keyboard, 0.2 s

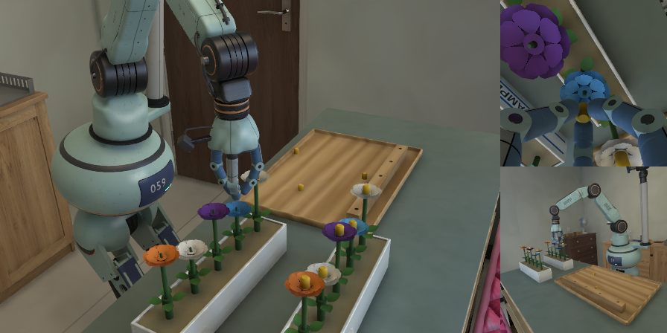R -40 498 860, 1 100 0, 9 0 100, 10, tips 0 -13 146, 11 6 146, -11 6 147. Base. Camera 699, -2 46 89, 100 3 0

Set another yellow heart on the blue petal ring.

> a3 f9 x10
